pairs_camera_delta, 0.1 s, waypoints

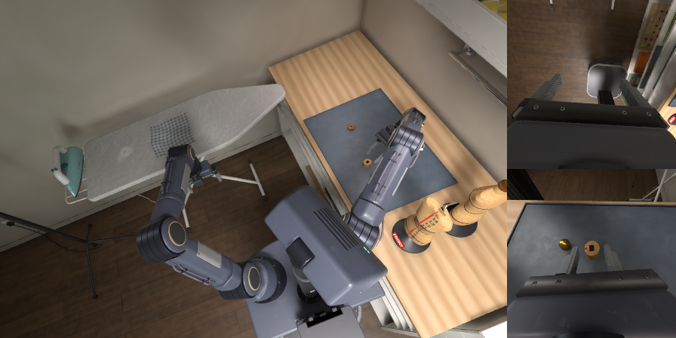R 537 -58 1287, -54 68 50, -48 -73 48, 46. L -188 58 1107, 19 45 87, 93 -37 -1, 110. Base. Camera 1260, -19 -45 -87

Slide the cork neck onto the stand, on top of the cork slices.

R: position x=-12 y=+27 z=+29 rotation rx=+0.2 ry=+0.2 rz=+0.0 | L: position x=+0 y=+0 z=+0 rotation rx=+0.1 ry=+0.0 rz=+0.0 | base forward=+0 left=+0 turn_left=+0.0
